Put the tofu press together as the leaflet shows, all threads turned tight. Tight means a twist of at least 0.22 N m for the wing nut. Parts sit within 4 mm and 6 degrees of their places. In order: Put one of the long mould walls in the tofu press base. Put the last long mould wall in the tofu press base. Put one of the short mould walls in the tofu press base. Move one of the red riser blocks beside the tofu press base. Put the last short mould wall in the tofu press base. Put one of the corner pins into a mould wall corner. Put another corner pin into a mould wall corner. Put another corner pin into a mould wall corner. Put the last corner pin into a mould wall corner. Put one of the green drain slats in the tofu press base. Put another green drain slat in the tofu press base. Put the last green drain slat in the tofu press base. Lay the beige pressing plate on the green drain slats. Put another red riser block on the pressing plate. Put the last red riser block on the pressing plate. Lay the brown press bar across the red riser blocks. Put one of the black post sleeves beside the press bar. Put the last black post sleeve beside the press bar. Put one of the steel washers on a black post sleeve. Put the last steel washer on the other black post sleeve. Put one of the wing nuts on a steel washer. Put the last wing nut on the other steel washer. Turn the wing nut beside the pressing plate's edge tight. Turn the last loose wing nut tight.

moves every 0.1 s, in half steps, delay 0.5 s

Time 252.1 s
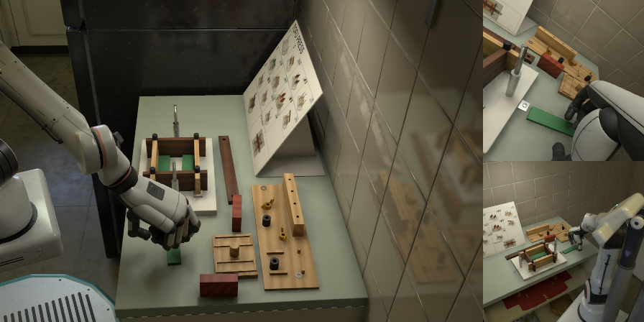C538 R467727462495600500600505501030t523530660i523600656m509562605r486557594l470555584e355614498

hold
Ri500502501
hold
hold
R496512502500498500500
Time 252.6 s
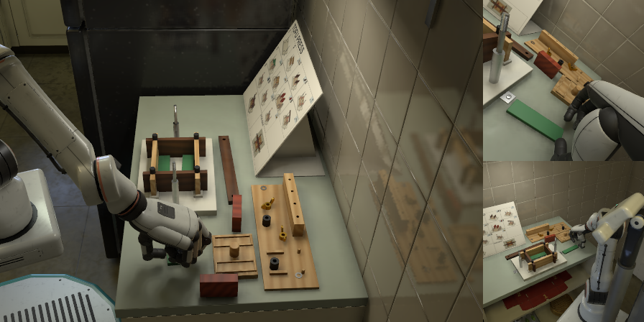C538 R473731455500600500599500514021t523536654i524596656m508562605r486557593l470555584e364615493

R494524502500496500500
R496526502
R498516502
R498508502
R498502500
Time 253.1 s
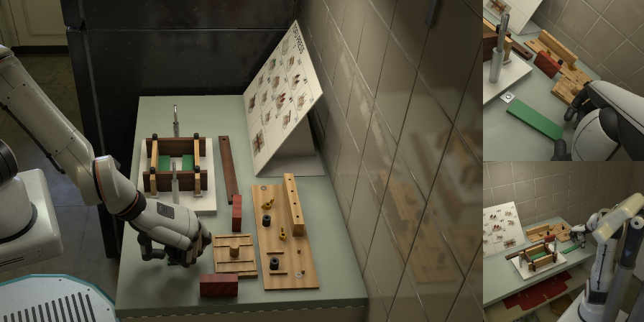C538 R472732455500600500599500514024t523535655i524598657m509562605r486557594l469555584e365615493

hold
Rt501505500i500497500
Rt501507500i500495500
hold
Ri500495500
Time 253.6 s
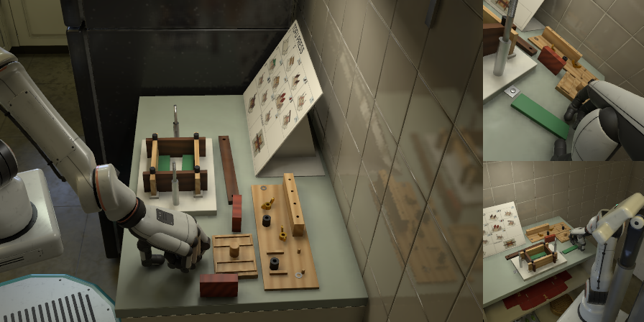C538 R472736456501600500599500515024t523535655i524598656m509562605r486557594l469555584e366615492

Ri501495500
hold
Rt500500499i500498499
Rt501509496i501491496m500500496r500500497l501501497
Rt502516493i503485493r500500496l501501496
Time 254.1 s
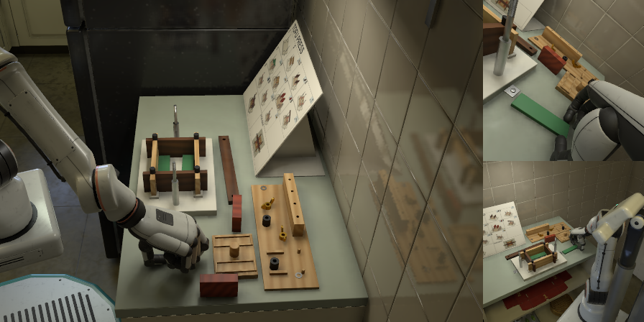C538 R472736455501600500599500515015t524541655i524594656m509562605r486557594l469555584e366615492

Rt502517492i503484492m500500495r500500496
Rt502519493i503482492m500500495r500500496l501501496
Rr500500496
Rm500500496r500501496l501501497
Rt502519492m500500496r500501496l500501497
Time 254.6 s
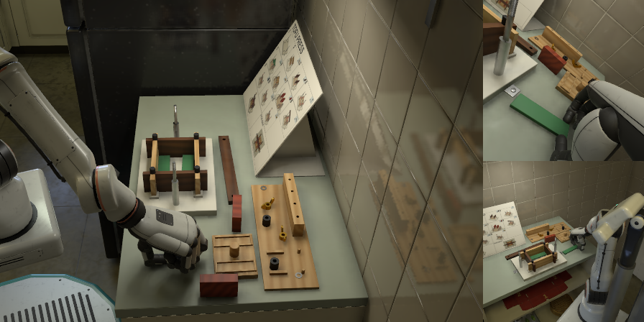C538 R472736456500600500599500515012t524542654i525589655m509562603r486557592l470556583e366615492

hold
R500500500m500500496r499501496l500501497
R506500500m500500496l500501497 B498500500
R512500502 B495502500
R516500502m500502498r500502498 B491503500
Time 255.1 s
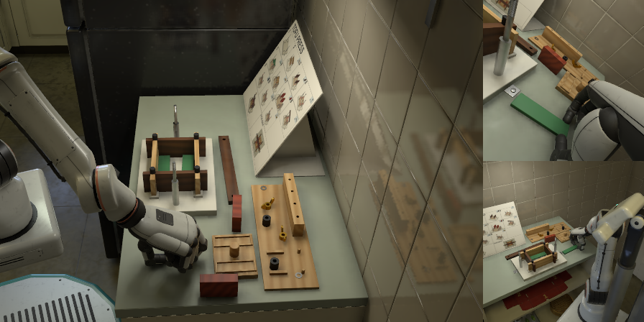C538 R472736455500600500599500515011t525543654i525589656m509562596r486558586l470558577e366615492

R520500504 B489504500
R522500502 B489504500
R520500502 B490504500
R516500502 B491503500
R510500502 B494502500
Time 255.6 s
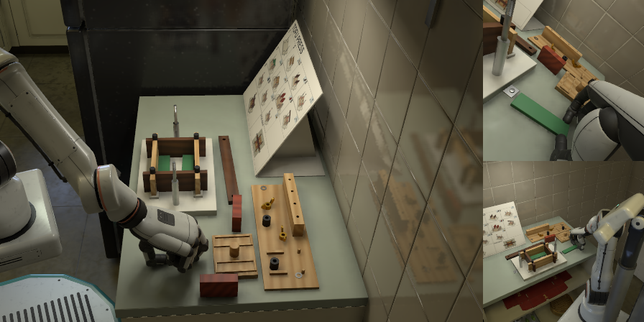C538 R472736455500600500599500515011t525543654i525589656m509562590r486559581l469559573e366615491

hold
hold
hold
hold
R498496500
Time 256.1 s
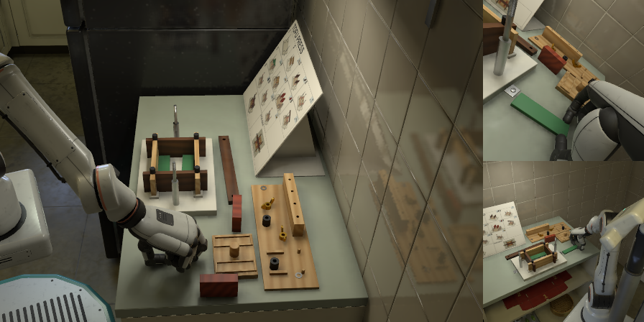C538 R472736455500600500599500515012t525543654i525589656m509564589r486560580l469559573e364616489

R492478502
R486454506
R478428508
R472410512
R470400520498502502500
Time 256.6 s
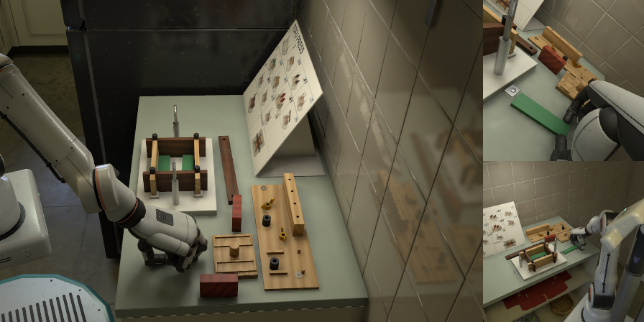C538 R472736456500600500599500515012t525543654i525589656m509564589r486560580l469559573e364616489

R470400530494502504500
R474404546488502504500
R478414562482502506500
R484432576478504508500
R491448584476506508500
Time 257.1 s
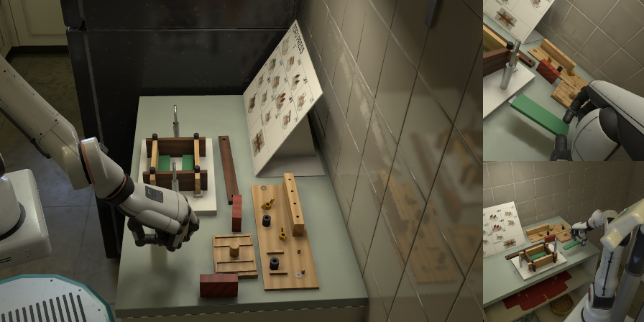C538 R467719458501600499599499515012t525543654i525589656m509564589r486560580l469559573e353614495

R497464588474506508500
R501478588472504508500
R503486586474504508500
R505490586472506508500
R507494588472506508500
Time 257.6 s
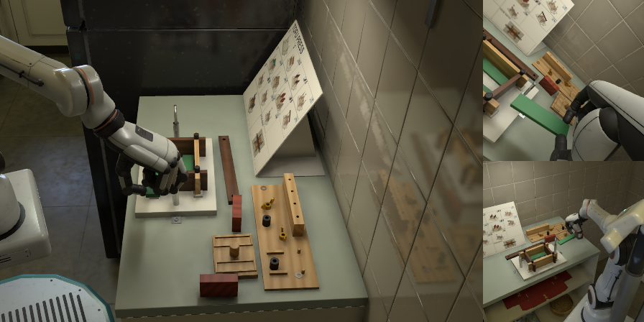C538 R460697472497599484599504511012t525543654i525589656m509564589r486560580l469559573e333616503

R511504596470506508500
R513518600468506510500
R517544588472506510500
R520570566480504508500
R518572536490502506500
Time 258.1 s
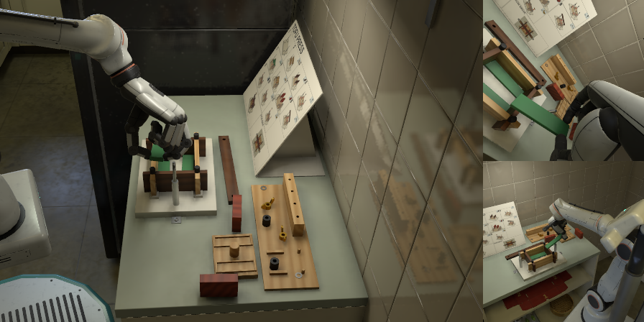C538 R460691495490591459599512503012t525543654i525589656m509564589r486560580l469559573e332616494

R512558512
R506532500
R500512498
hold
R498500498500500500500
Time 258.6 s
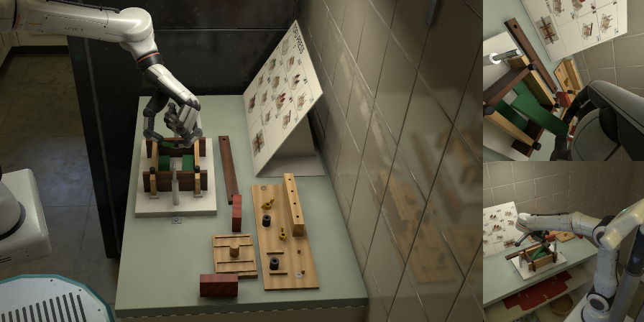C538 R464701517482577439598518494012t525543654i525589656m509564589r486560580l469559573e356615501

hold
R500500498
R500502496504500500500
R502508494508500500500
R502510494
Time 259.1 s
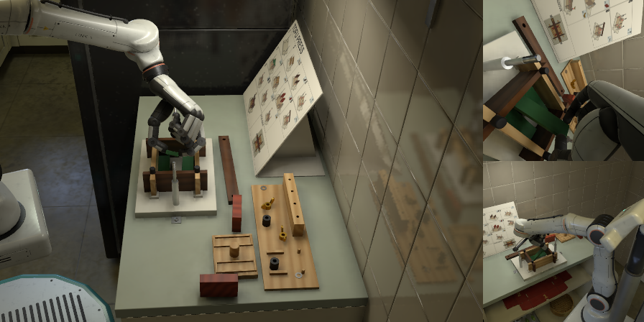C538 R465708518481577439598518493012t525543654i525589656m509564589r486560580l469559573e361615504

R500510496
R500506498
R502502498
R506500500
R508500500
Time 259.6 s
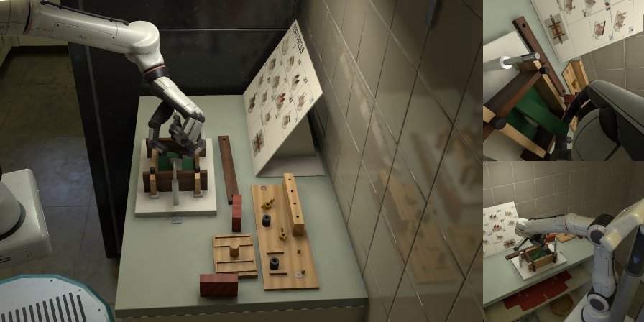C538 R465709518481578441598519494012t525543654i525589656m509564589r486560580l469559573e361615504

R510500498502498496500
R508500498504496494500
R502502496506492490500
R498504496506490486500
R494504494506488482500
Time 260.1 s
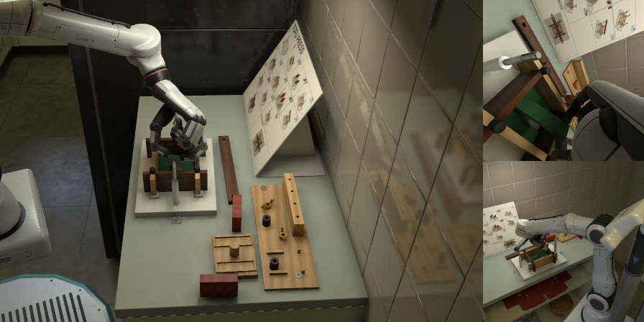C538 R467711518481579441598519494012t525543654i525589656m509564589r486560580l469559573e362615504

R494504494506488482500
R492506494508490484500
R490510492510490488500
R488510492508494492500
R488506496
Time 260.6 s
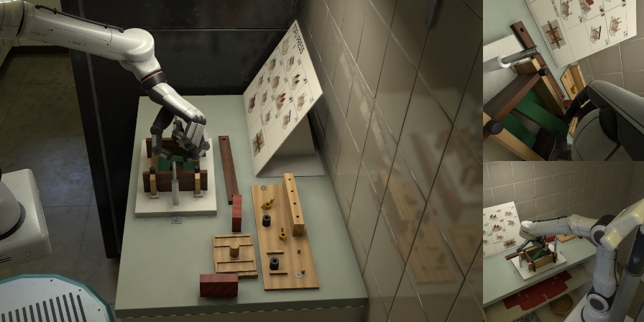C538 R468712517492582443599511501012t525543654i525589656m509564589r486560580l469559573e358615502

R496506498504500500500
R504510496506500502500
R506508494506500502500
hold
hold
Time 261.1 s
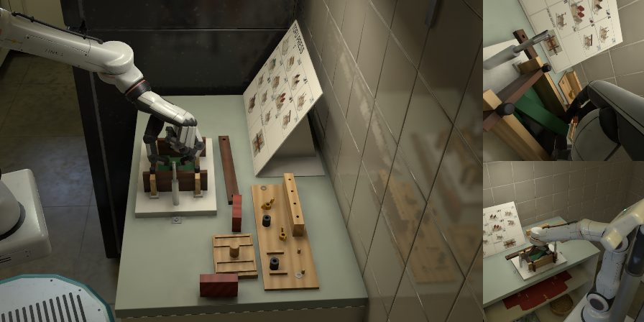C538 R467714516506586449600499509012t525543654i525589656m509564589r486560580l469559573e348614496

hold
hold
hold
R500500498
hold
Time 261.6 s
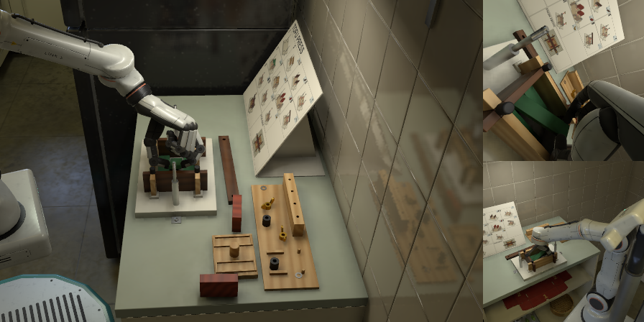C538 R467716516505588452600500509012t525543654i525589656m509564589r486560580l469559573e348614496

hold
Rt500517493i503483492r499501499
Rt500508497i501492497
Rt500499500i500500501r500499500
Ri500501500r501500500
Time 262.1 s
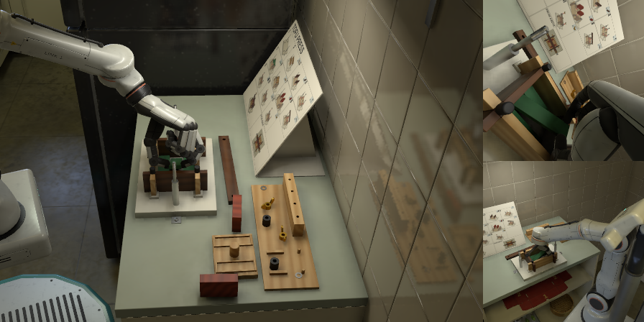C538 R467716516505588452600500509012t525543654i525589656m509564589r486560580l469559573e348614496

Rt501498500i500502500
Rt500498500i500502499
Rt500497500i500503499
Ri499503500m500499504r499499502l500499502
Rt499499500m500498509r500496505l500499504
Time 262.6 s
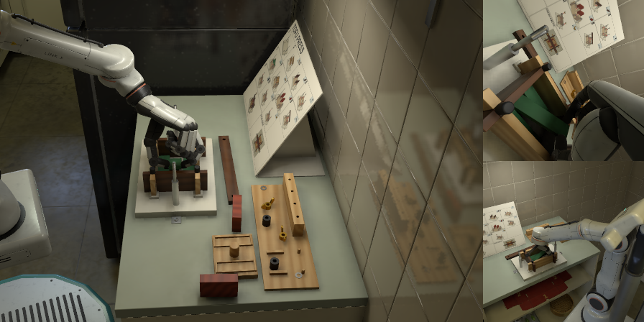C538 R467716516505588452600500509014t525542655i525590657m509564589r486560580l469559573e348614496

Rm500497511r500498508l500498504
Rm500499510r500499505l501498508
Rm500500506r500500503
Rm500501504r499500503l501499506
hold
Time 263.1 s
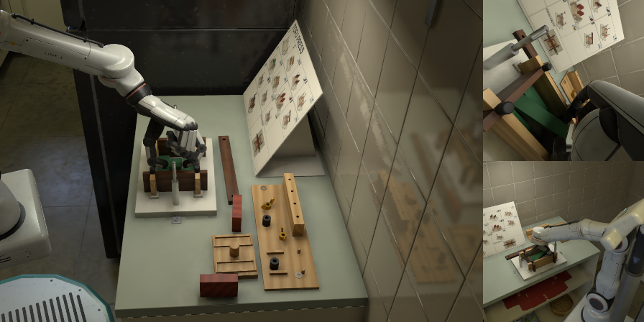C538 R467716516505588452600500509019t525538655i524594656m509563592r486559581l469558574e348614496

Rr500500503
Rt500501500i500499500r500500504
R498500498t500505500i501495500
R498502496
Ri501495500
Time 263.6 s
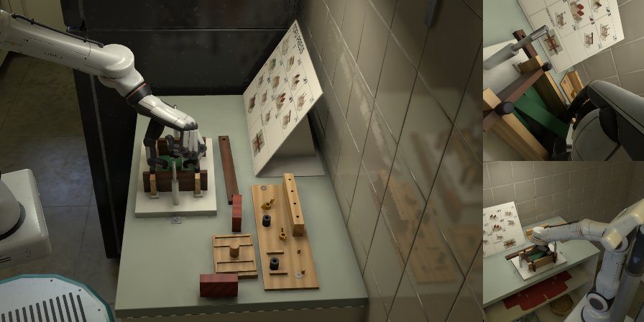C538 R467716516505588452600500509018t524538655i524595657m509562605r486557589l470556583e348614496

Rt500502500i500495500
Ri500495500
Rt500502500i500495500
Rt500503500i501495500
Rt500504500i501495500
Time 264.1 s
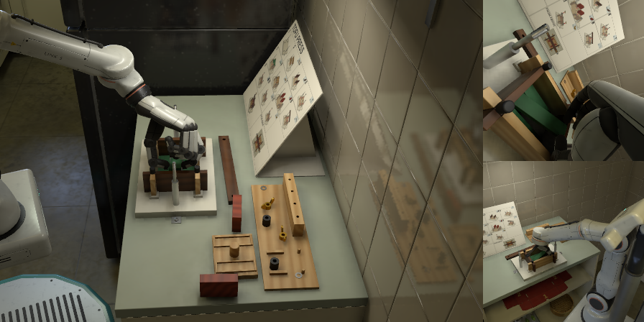C538 R467716515505588452600500509012t524543655i525590657m509562605r486557594l470556584e348614496

Rt500504500i501495500
Rt500504500i500495500
Rt500504500i500495500
Rt500504500i500495500
Rt500504500i501496500
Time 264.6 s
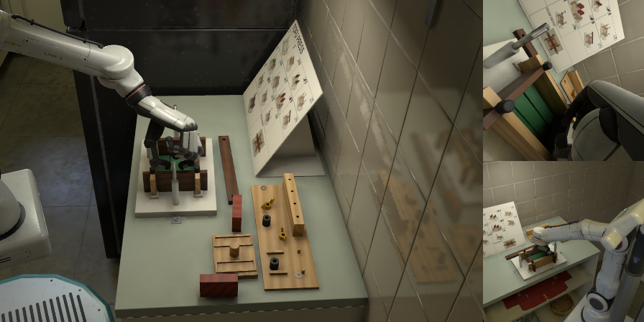C538 R467716515505588452600500509005t524546655i526583657m509562605r486557594l470556584e348614496

R500490498t500505500
R500474498t500505499
R500458498t500505499
R500448500t500502498i500497498
R500446500t500503498i500495497m500499495r500500496l501500496
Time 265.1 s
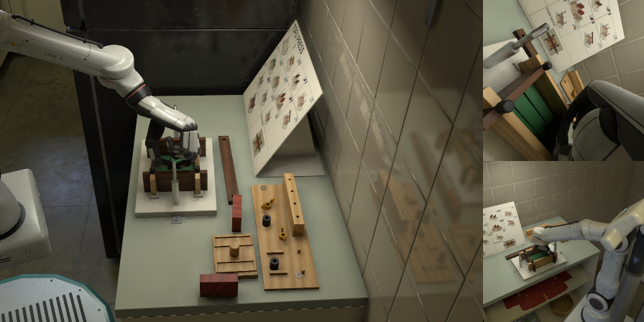C538 R467716515505588452600500509000t524552655i526576657m509562605r486557594l470556584e348614496

R498458500t500501499i500497498
R500472500m500500495r500500496
Rm500500496r500501496l500501497
R500498498m500501497
Rl500501498
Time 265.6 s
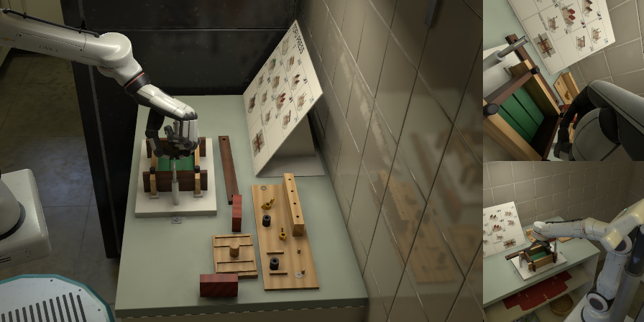C538 R467707515505588452600499510000t524557654i527574657m509562605r486557594l470556584e344614494

Rr500501499
Rt500500501i500501502
Rt500491510i497517515m499495512
Rt499468521i497540523m498508547r500500502l501499501
Rt501440520i502559517m496554574r500498504l500500502
